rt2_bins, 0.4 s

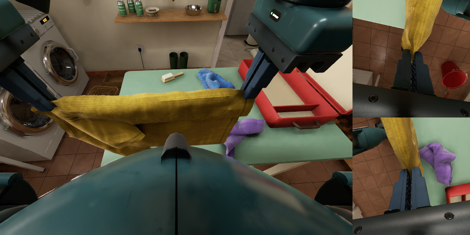R 276 -128 338, 1 1 -100, 100 6 1, 4. L 251 219 333, -1 1 -100, -100 -6 1, 4. Base. Head 0 54. Camera 102 0 496, 58 0 -81, 0 -100 0

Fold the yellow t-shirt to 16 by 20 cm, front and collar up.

0 141 129 116 128 128 128 246 142 129 116 128 128 128 247 128 128 128 128 128
